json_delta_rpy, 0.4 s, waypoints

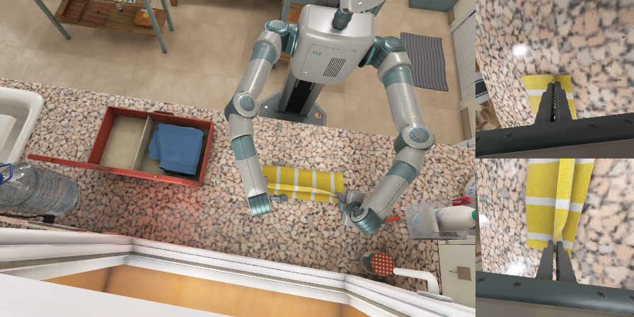R 687 -206 929, -47 -2 -88, 88 3 -47, 6. L 678 138 928, -47 -2 -88, 88 3 -47, 3. Base. Camera 940 -261 1987, -31 -5 -95, -17 98 1

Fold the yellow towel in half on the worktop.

{"right": {"position": {"x": -6.6, "y": -0.3, "z": 2.1}, "grip": 0.21}, "left": {"position": {"x": -0.1, "y": 0.3, "z": 2.0}, "rotation": {"roll": 0.0, "pitch": -0.3, "yaw": 0.0}, "grip": 0.20}, "base": {"forward": 0.0, "left": -0.4, "turn_left": 0.0}}
